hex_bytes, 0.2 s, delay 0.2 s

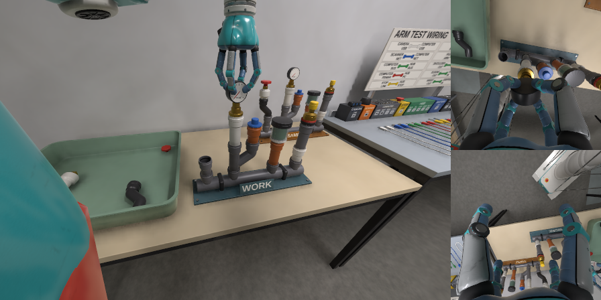R 352 -59 144, 0 100 0, -73 0 68, 126, tips 0 -73 123, 72 0 123, 0 72 123, -72 0 123. L 27 71 380, 0 100 -1, 38 1 93, 29, tips 0 21 122, 20 0 123, 0 -21 123, -20 0 122. Base. Head 43 33. Camera 401, 0 55 84, 100 0 0

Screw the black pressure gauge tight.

800800800800800800000800800800800800800800800800800800800805805804805802D03E37800800800800800800800800800800800800800800800800800
